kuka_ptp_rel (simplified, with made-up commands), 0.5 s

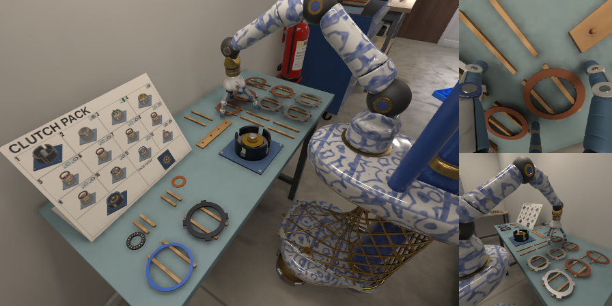R joints 6 47 15 80 -14 60 -8, 585 24 23, -10 -4 -99, 93 35 -11, 142, tips 0 -88 143, 76 44 143, -76 44 143. Torso joints 521. Base. Camera 82 780 604, 42 -59 -69, -81 -58 0

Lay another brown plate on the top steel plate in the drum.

PTP_REL {A1 -0.02, A2 0.23, A3 -0.06, A4 -0.01, A5 -0.04, A6 -0.22, A7 0.00}
SET_index({index_x -15.5, index_y -8.8, index_z 6.7})
SET_middle({middle_x 14.9, middle_y -9.0, middle_z 5.9})
